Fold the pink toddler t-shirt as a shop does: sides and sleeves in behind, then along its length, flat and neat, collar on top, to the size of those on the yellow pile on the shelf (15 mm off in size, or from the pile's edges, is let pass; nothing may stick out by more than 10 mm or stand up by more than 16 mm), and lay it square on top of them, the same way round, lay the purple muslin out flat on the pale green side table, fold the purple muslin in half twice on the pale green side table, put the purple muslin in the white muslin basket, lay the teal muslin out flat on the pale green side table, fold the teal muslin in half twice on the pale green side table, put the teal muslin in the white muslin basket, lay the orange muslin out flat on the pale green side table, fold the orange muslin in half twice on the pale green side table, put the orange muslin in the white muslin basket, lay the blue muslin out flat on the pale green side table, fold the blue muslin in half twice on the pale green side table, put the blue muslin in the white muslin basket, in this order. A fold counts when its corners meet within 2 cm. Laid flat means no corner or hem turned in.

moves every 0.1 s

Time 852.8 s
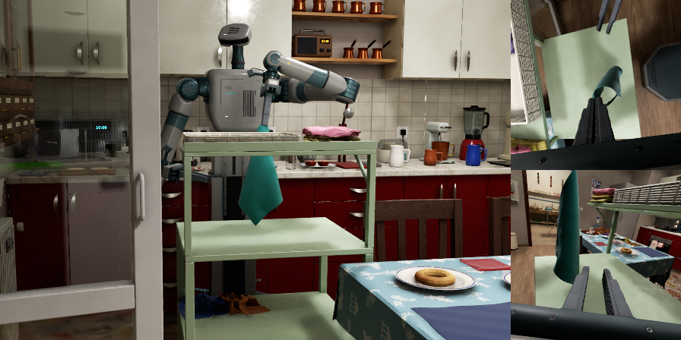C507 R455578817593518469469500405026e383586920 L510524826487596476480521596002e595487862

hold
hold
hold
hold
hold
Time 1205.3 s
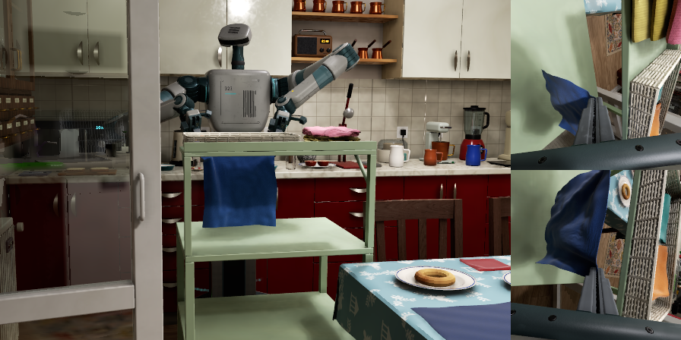C507 R455550781539569439515430430002e356529856 L517550794480567428514430430002e594453868

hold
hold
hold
R501499500498500500500 L501499500499500500500
R502501492494500499500 L503501491495500499500
R504502482490500498500 L506503482490500498500
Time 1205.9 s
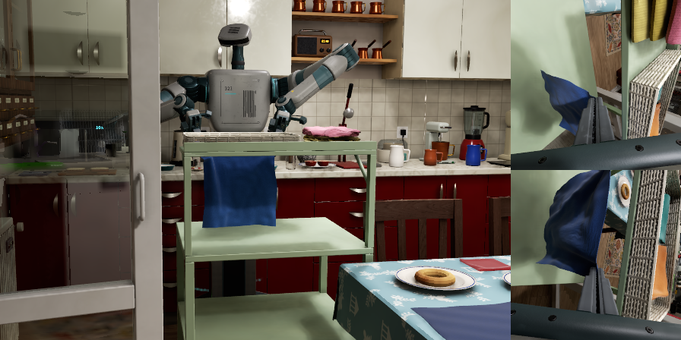C507 R455550780539568438515429432002e356530857 L517550793480566428514429431002e594454868

R505504474487500497500 L508505474486500497500
R506504470485500496500 L509505471484500497500
R505504469484500496500 L509505470484500497500
R505504471484501496500 L509504473484500497500
R503502480488501497500 L506502481
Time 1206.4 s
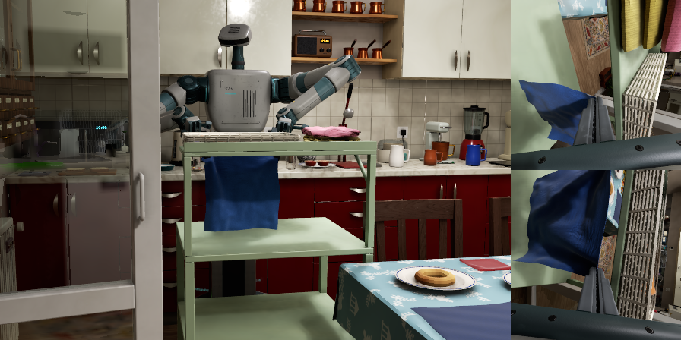C507 R457552768542553426511416446002e357536859 L521552782482552416511416446002e596467865

L504501490493500499500
L502499497
R500499501499500500500
R500499501
hold
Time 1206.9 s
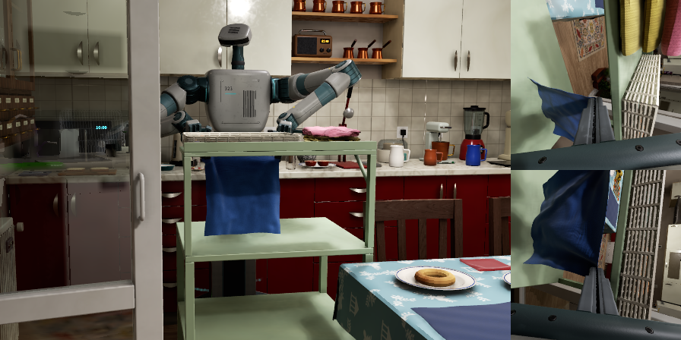C507 R458553766542548423510413452002e358539861 L521553779483547413510413451002e596471864

hold
hold
hold
hold
hold
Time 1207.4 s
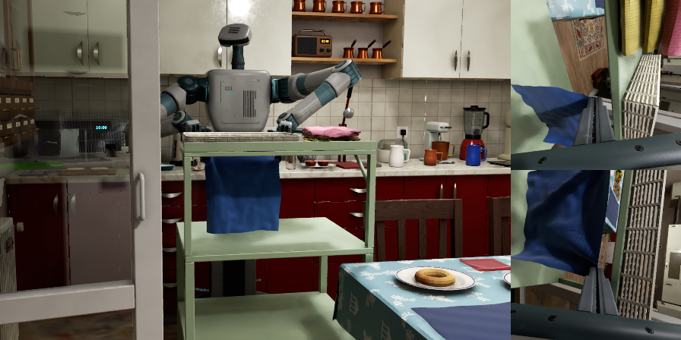C507 R458553766542548423510413451002e358539861 L521553779483547413510413451002e596471864

hold
hold
hold
hold
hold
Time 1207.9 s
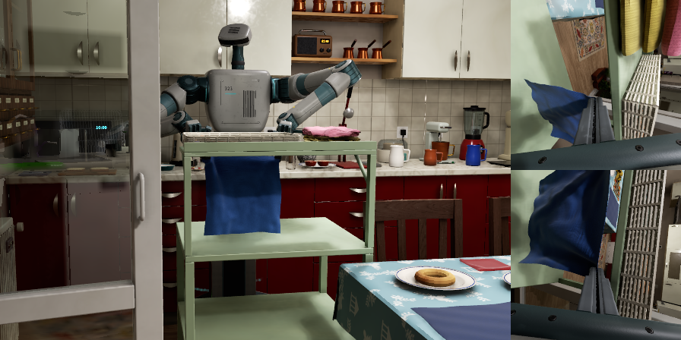C507 R458553766542548423510413451002e358539861 L521553779483547413510413451002e596471864

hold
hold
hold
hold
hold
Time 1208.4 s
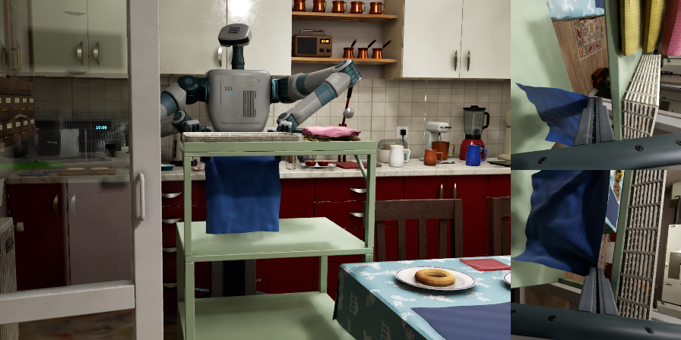C507 R458553766542548423510413451002e358539861 L521553779483547413510413451002e596471864

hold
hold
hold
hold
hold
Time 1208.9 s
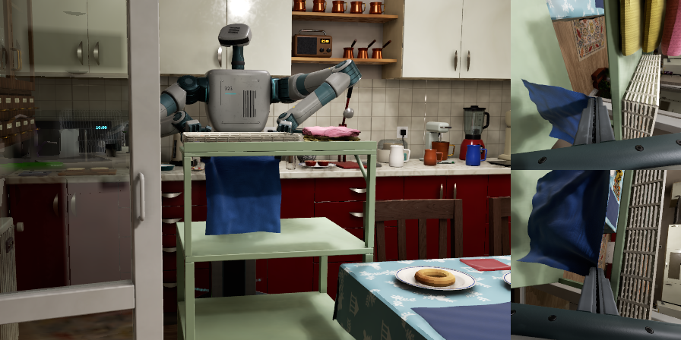C507 R458553766542548423510413451002e358539861 L521553779483547413510413451002e596471864

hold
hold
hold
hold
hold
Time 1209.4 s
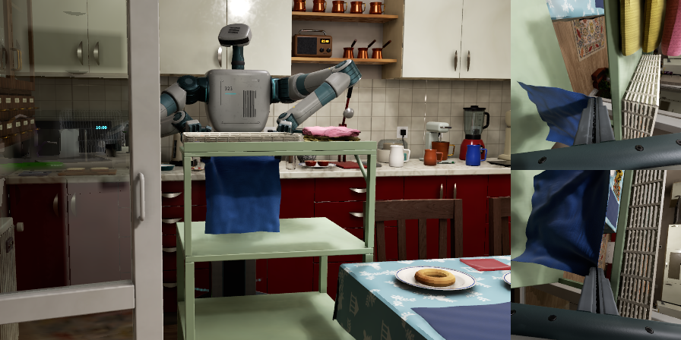C507 R458553766542548423510413451002e358539861 L521553779483547413510413451002e596471864

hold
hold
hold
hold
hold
